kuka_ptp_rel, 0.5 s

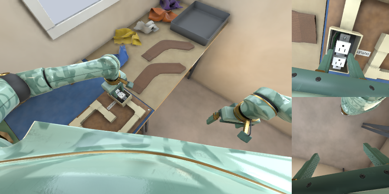R joints 58 71 -94 129 -146 83 -140, 277 -299 114, -1 0 -100, 0 100 0, 110. L joints 47 40 -74 101 83 -98 147, 390 194 64, 1 1 -100, -85 52 0, 37. Torso joints 468. Base. Camera 92 9 644, 45 6 -89, 14 -99 0

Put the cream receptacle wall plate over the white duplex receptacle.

R: PTP_REL {A1 -0.01, A2 0.02, A3 0.01, A4 -0.05, A5 0.05, A6 -0.06, A7 -0.05}
L: PTP_REL {A1 1.00, A2 7.64, A3 2.64, A4 2.14, A5 4.46, A6 0.58, A7 -4.61}
